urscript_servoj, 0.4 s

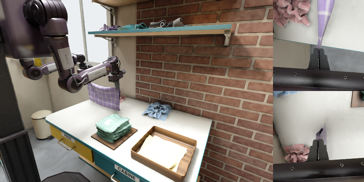R joints 6 -3 1 99 -34 -94 -58, 510 -175 214, 20 1 -98, -98 -1 -20, 2. L joints 5 -2 1 100 -28 -94 -63, 508 189 213, 20 1 -98, -98 -1 -20, 2. Torso joints 942. Base. Camera -239 -855 530, 78 53 -32, 57 -82 1
servoj([0.1108, -0.0472, 0.0142, 1.7245, -0.5897, -1.6417, -1.0147]) # right
rq_move(250) # right
servoj([0.0905, -0.0278, 0.0119, 1.7462, -0.4801, -1.6418, -1.0962]) # left
rq_move(251) # left
set_torso([0.942])
set_base([0.000, 0.000, 0.0000])

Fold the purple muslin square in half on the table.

servoj([0.1134, -0.0424, 0.0098, 1.7179, -0.5880, -1.6330, -1.0107]) # right
rq_move(255) # right
servoj([0.0910, -0.0269, 0.0116, 1.7443, -0.4802, -1.6365, -1.0955]) # left
rq_move(255) # left
